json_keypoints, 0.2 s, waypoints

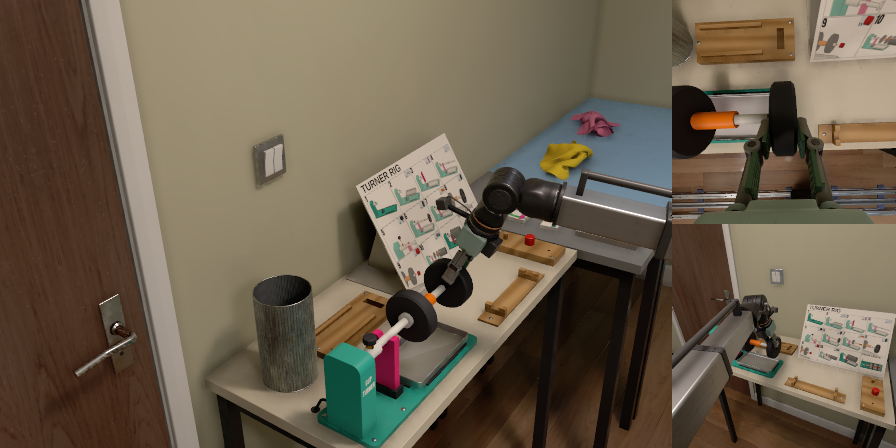R 888 180 165, 42 0 -91, 0 -100 0, 30. Camera 296 1297 915, 56 -70 -45, -79 -61 -5
{"arm": {"points": [837.2, 179.3, 273.7, 888.1, 204.6, 165.2, 888.2, 154.9, 165.0]}}

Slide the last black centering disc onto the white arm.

{"arm": {"points": [838.7, 225.7, 273.6, 890.0, 247.4, 165.3, 890.0, 205.8, 164.9]}}
